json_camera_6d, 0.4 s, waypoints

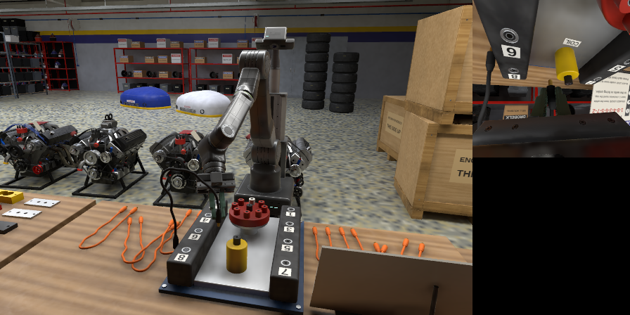R -51 161 887, 11 87 -47, 99 -4 16, 14. Base. Camera 577, 1 -96 -29
{"arm": {"position": [-0.051, 0.161, 0.887], "rotation": [-0.125, 0.484, 0.866, 0.986, -0.038, 0.163], "gripper": 0.014}, "base": [0.000, 0.000, 0.000]}

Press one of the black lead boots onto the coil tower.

{"arm": {"position": [-0.004, 0.177, 0.851], "rotation": [-0.137, 0.486, 0.863, 0.983, -0.041, 0.179], "gripper": 0.000}, "base": [0.000, 0.000, 0.000]}
